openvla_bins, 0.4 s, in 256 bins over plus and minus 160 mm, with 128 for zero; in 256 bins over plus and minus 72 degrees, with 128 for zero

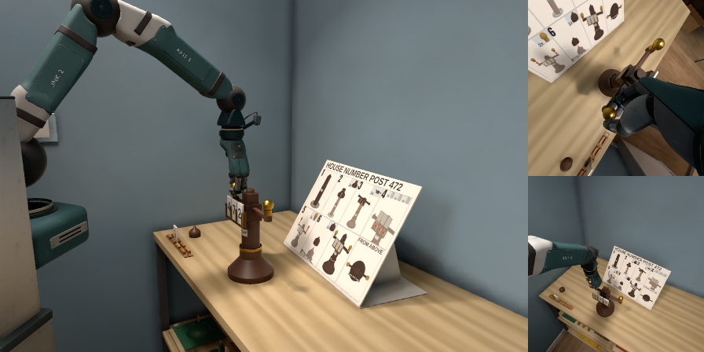R -83 26 1092, -23 68 70, 31 73 -61, 17, tips 16 30 124, 24 65 125, 6 60 123. Base. Camera 1278, 0 -98 -19

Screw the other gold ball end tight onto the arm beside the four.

129 129 129 128 123 127 51 125 117 131 129 134 130 128 130 128 128 128 128
